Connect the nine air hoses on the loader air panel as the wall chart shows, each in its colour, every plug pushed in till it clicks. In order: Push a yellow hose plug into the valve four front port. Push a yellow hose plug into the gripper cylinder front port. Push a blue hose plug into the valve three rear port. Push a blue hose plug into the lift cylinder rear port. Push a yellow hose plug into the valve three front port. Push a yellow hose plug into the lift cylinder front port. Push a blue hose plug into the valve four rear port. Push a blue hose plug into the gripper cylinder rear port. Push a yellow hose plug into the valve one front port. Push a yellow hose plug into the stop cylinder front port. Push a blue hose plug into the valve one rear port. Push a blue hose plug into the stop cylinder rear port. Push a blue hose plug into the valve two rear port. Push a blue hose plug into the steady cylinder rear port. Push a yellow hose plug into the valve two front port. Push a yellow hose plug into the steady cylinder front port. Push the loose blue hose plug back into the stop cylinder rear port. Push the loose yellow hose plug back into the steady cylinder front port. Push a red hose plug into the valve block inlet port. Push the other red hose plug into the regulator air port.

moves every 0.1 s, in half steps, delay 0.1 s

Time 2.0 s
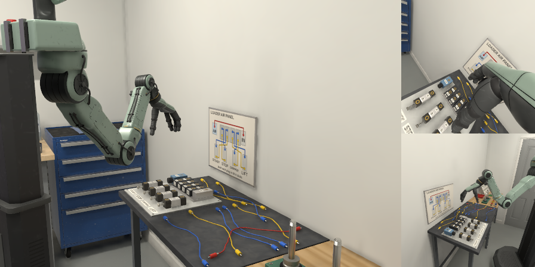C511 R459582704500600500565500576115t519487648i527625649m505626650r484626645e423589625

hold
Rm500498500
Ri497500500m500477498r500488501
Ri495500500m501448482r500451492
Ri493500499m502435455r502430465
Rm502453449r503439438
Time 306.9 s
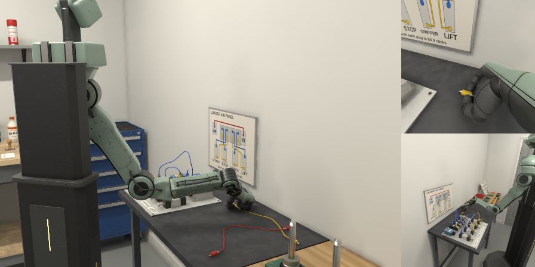C511 R543664663478587543589500546002t523539629i525569631m508553590r487548580e445619614

Rt501510495i502491494m500500496r500500496
Rt501514494i502487493
R499492498m500500496r500500496
R501476497501500497500t501513495i502487494m500500496r500500497
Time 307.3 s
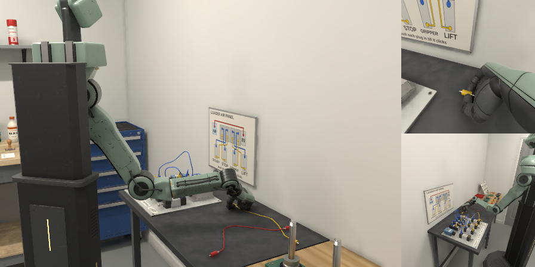C511 R542664663478587543589500546000t523541628i525568630m508553585r487548576e445620614

R504450494503502492500t501509497i502491496r500500497
R503426489504502487500t500505498i501495498m500500496r500500497
R507410483506504481500t500506497i501494497m500500496r500501497
R511400478510504475500t501508497i501493496r500501497
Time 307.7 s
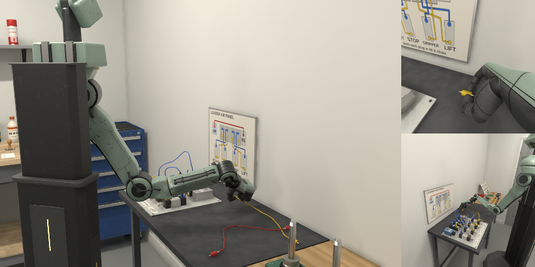C511 R544649661488588546589489544001t522541628i525568631m508553580r487549572e442621612

R514394475511504472500t502510496i502491495m500500497r500501497
R513394473511504472500t502511495i502490494m500501497r500501497
R516396469509504473500t502513494i502489493
R519396466510504475500t502514494i502487493r500502499
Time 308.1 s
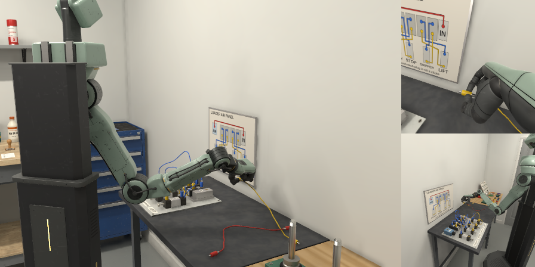C511 R548628655506585552586470540000t523541628i525567630m508553577r487550569e440622610

R522398460510504475500r500502499
R524404454509506478500t502515493i503486493
R526406451508506480500
R528408450508506480500
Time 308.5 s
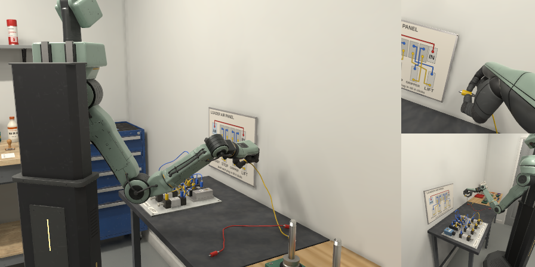C511 R553605646524579556581452534000t523541628i526567631m508554576r487552567e443620606

R528414450506506481500t502511495i500490495m500500499
R528418450504506482500t502510495i499491495
R527424452505504484500t501507497i498494497
R522430460507504487500t502507497
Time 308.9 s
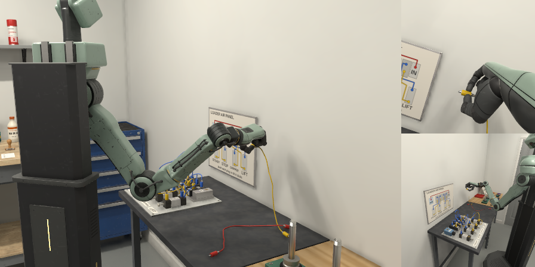C511 R561584634538572558573438528001t523541629i525567631m508554575r487552567e452615600

R515434472507502487500
R508438485506500486500
R504440494504498487500
R500440500504496487500
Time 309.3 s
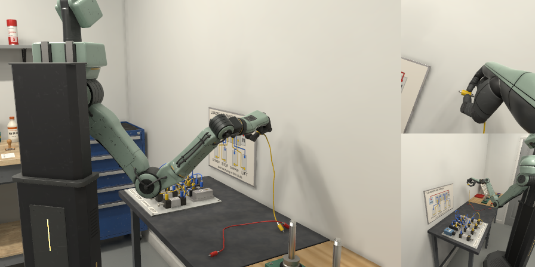C511 R564569630545565562567430525001t523540629i524567631m508554575r487552567e457611596

R500444500505496488500
R500450500505496488500
R500464500503498492500
R498476501502498495500
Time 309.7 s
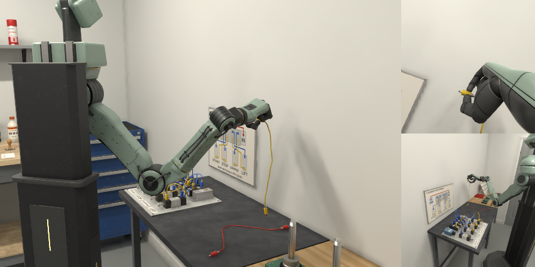C511 R564558630548559565561424524001t523540629i524567631m508554575r487552567e460608595

R498488501
hold
hold
hold
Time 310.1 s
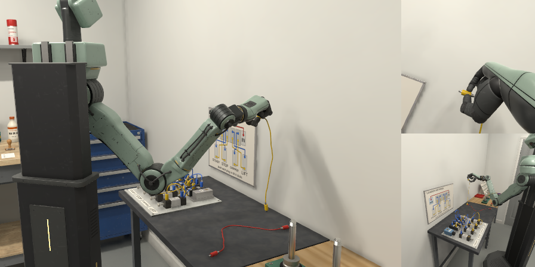C511 R564557630548558565559423524001t523540629i524567631m508554575r487552567e461607595

hold
hold
hold
hold
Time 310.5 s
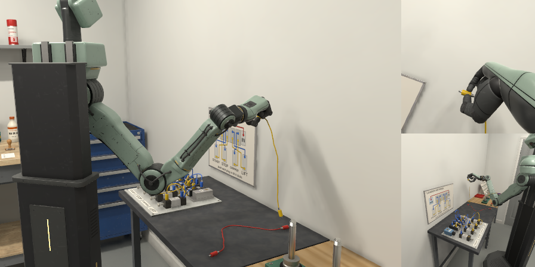C511 R564557630548558565559423524001t523540629i524567631m508554575r487552567e461607595

hold
hold
hold
hold
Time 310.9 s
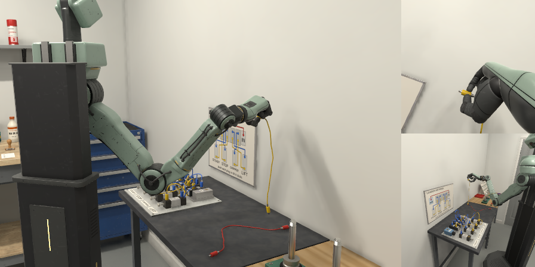C511 R564557630548558565559423524001t524540629i524567631m508554575r487552567e461607595

hold
hold
hold
R497500504
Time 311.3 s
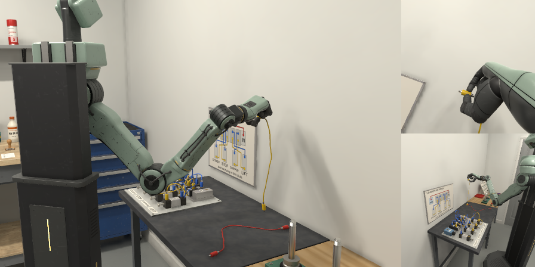C511 R564557630548558565559423524001t524540629i524567631m508554575r487552567e461607595

R497500508
R496498513
R494498519
R492500529
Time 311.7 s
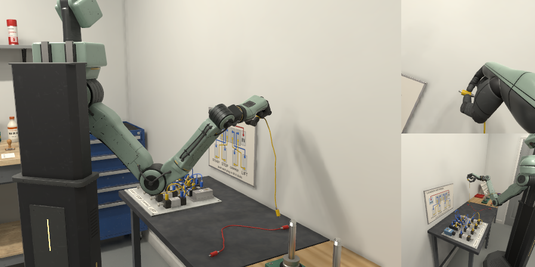C511 R563557633548558565559423524001t524540629i524567631m508554575r487552567e460608596

R487500540
R475500560
R465502581
R454500604t501509496
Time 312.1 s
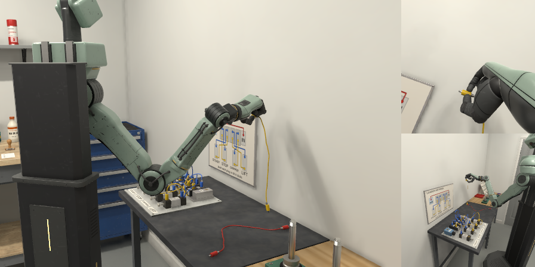C511 R558557646548558565560423524001t524540629i524567631m508554575r487552567e457611603

R445500622t501510495i502492496
R438500635t501512494i502491495
R437502640t501513493i502489494
R441502636t502514493i502488493
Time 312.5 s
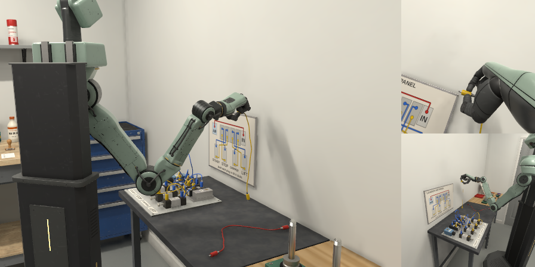C511 R547557671549558565560423524000t523541629i525567631m508554575r487552567e452615614

R445502629t502515492i502487492
R448502618
R452502612
R451502610
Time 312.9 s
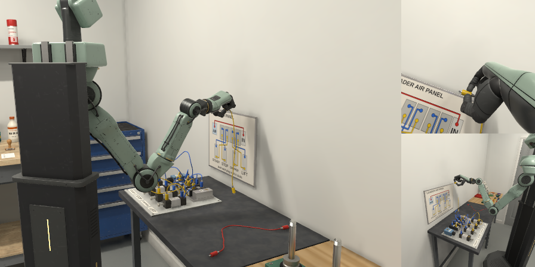C511 R533558702548559565560424524000t523541628i524567631m508554575r487552567e444617632

R447504617
R442504624
R437502628
R438504626
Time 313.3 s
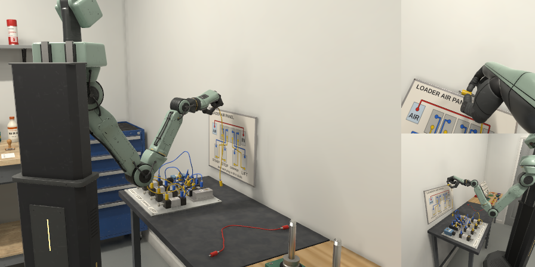C511 R521559730548559565560424524000t523541628i525567631m508554575r487552567e437616646

R444504619
R447502608
R453502598
R459502586
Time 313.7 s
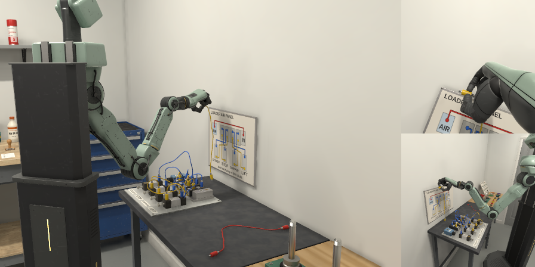C511 R509559755549559565560424524000t523541628i525567631m508554575r487552567e431612659

R462502575
R467502564t502513494i502489494
R474502554t502512495i502490495
R480500544t502510495i502491496
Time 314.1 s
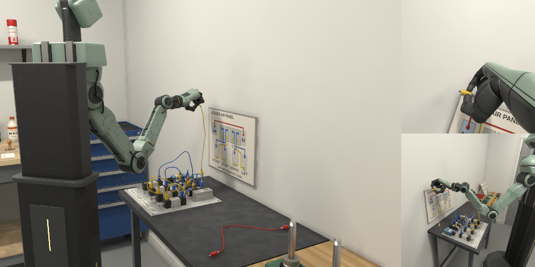C511 R502560770549558565560423524000t523541628i525567631m508554575r487552567e427609666

R483502533t501509496i501493497
R490500521t501507497i501494497
R495498512
R498500505
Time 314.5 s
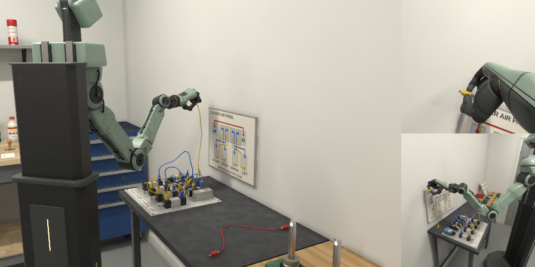C511 R499560775548558565559423524001t524541629i524568631m508554575r487552567e426607669

hold
hold
hold
hold
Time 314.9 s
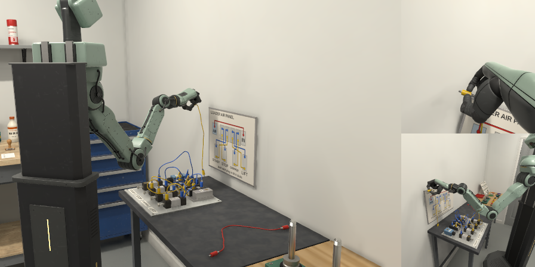C511 R499560776548558565559423524001t524541629i525568631m508554575r487552567e426607669

hold
hold
hold
hold
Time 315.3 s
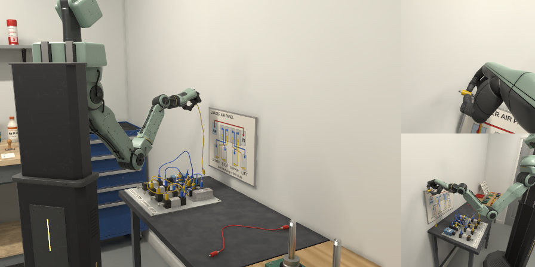C511 R499560776548558565559423524001t524541629i525568631m508554575r487552567e426607669

hold
hold
hold
hold
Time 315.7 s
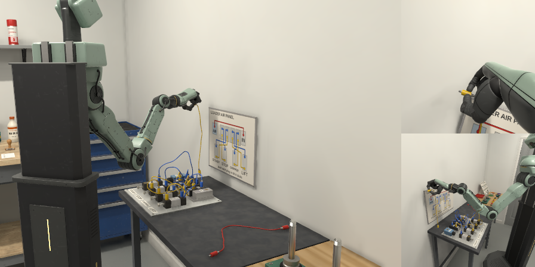C511 R499560776548558565559423524001t524541629i524568631m508554575r487552567e426607669

hold
hold
R499502498
R499504494
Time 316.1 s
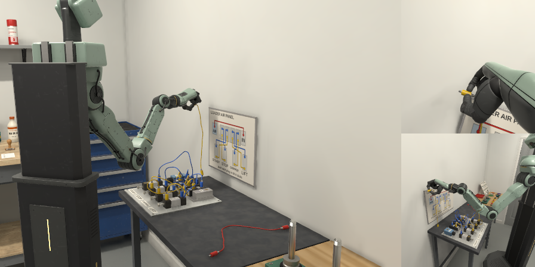C511 R499561775548558565559423524001t524541629i524568631m508554575r487552567e426607669

R503510485
R509516478
R513520469
R519524459
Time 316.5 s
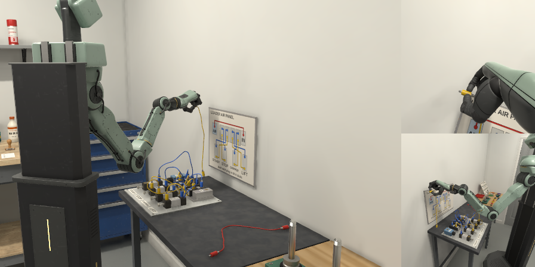C511 R501564771548558565559423524001t524541629i524568631m508554575r487552567e426610665

R529530447
R536532434500498500500
R547536416
R555538400
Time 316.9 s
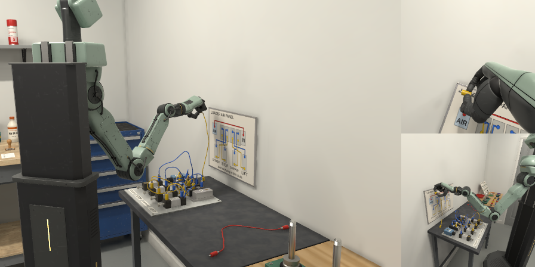C511 R509571756548558566559423525001t524541629i524568631m508554575r487552567e427617654

R563540389
R564544384497502499500t501508496i502492495
R563552382490508498500t501510496i502491495
R560560384480514497500t501511495i502489494
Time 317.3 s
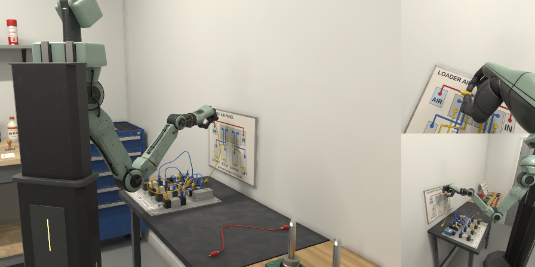C511 R521580733549559564559423525001t524541628i525568631m508554575r487552567e428622641

R555574387469522496500t502513494i502488493
R548586392457528495500t502514493i502487492
R537592400447528498500t502515493i502486492
R523596412444526500500
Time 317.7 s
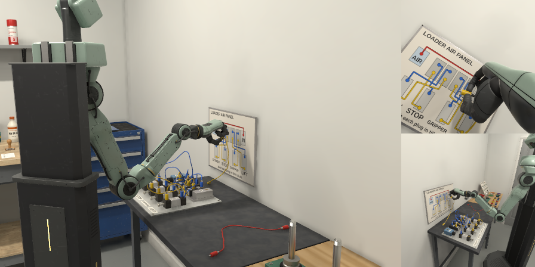C511 R534600704560573532563431537000t524541628i524567631m508554575r487552567e424626629

R494588436444520500500
R464576460444514500500
R426552491447506493500
R395530515450496490500
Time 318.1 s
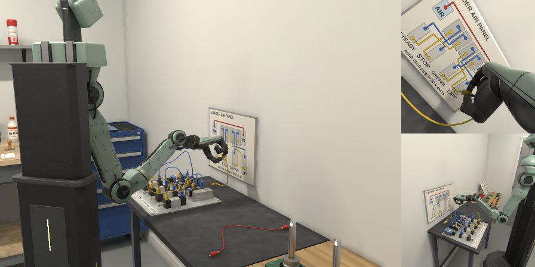C511 R530616693563578499566447553000t524542629i525567631m508554575r487552567e418628627

R381518531453490491500
R380514546454488490500
R389520559453486488500
R398528568452486489500
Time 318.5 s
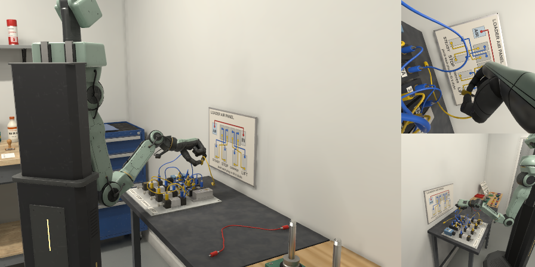C511 R502621701572565476555467577000t524542629i525567631m508554575r487552567e405631625

R410534570452488489500
R419538570453490488500t501515493i503485492
R437546557461494490500
R459550539474496493500
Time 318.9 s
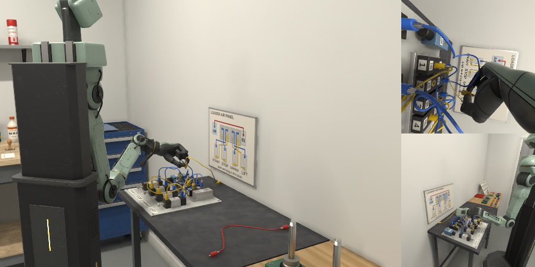C511 R485629714580547462547491588000t523542629i524567631m508554575r487552567e402630631

R480552519487496497500
R494550505
R498540501
R498528501t500511495i502489494
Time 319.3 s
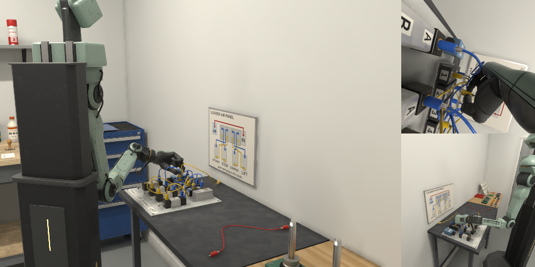C511 R482639717581543460546495589000t523541629i524567631m508554575r487552567e401630631

R500514500t500509496i502491495
R500504500t500508497i501492496
hold
hold
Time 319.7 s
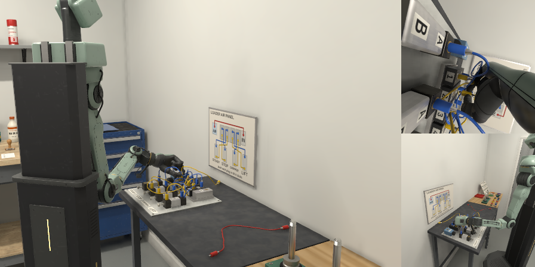C511 R482641717581544461546495589000t522541629i524567631m508554575r487552567e401630630

hold
R500506500499500498500
R500510500
R502510499501500497500
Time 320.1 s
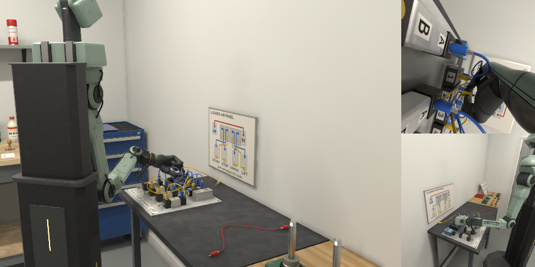C511 R482642717581543460546495589000t522541629i524567631m508554575r487552567e401630630

R505510497500500496500
R511508495
R514502493
R514500493
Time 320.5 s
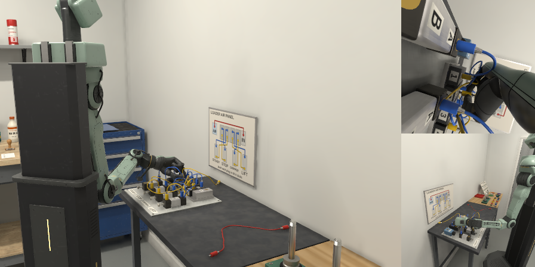C511 R484644716582541461546494589000t522541629i524567631m508554575r487552567e401630629

R511500495
R505500497
hold
hold
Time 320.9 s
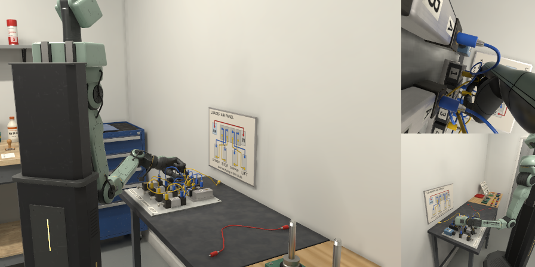C511 R486644715582541461546494589000t522541629i524567631m508554575r487552567e401631628

R500502500505500502500
R502506499510500502500
R502510499507500501500
R500514500
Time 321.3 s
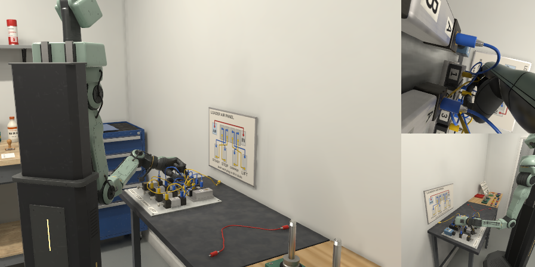C511 R486645715582544463546490588000t522541629i524567631m508554575r487552567e401631627

Rt502509496i502491496
Rt502510495i502490495
R502506499t502512494i502488494
Rt502513494i502487493
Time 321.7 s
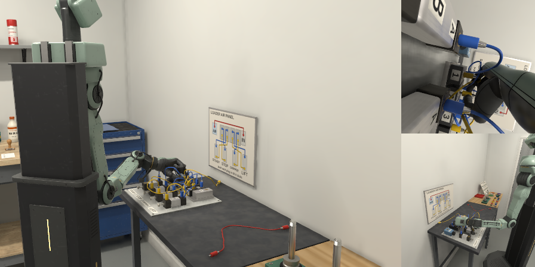C511 R486645715582544463546490588000t521541629i524567631m508554575r487552567e401631627

Rt503515492i503485491
R502506499t504521488i504480487m500500501
R502508499
R501512497t504521488
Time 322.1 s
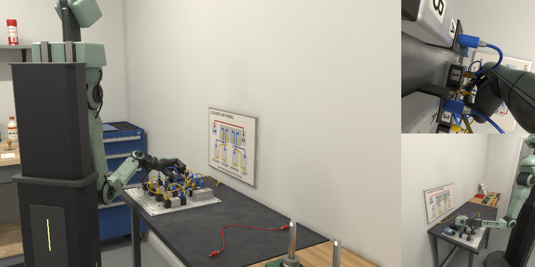C511 R486645715582544463546490588000t521541629i525567631m508554576r487552567e401631627

R501516497
R501522497
R501528497
R500530496
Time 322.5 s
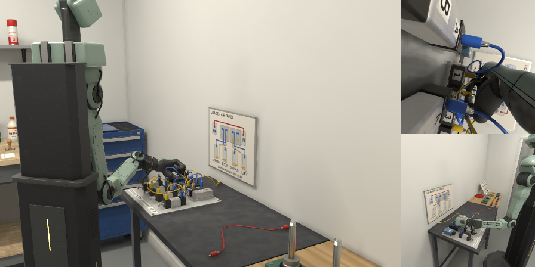C511 R486647715582544463546489588000t520542629i525567631m508554576r487552567e401631627

hold
R503514496
R503506496
R501504497
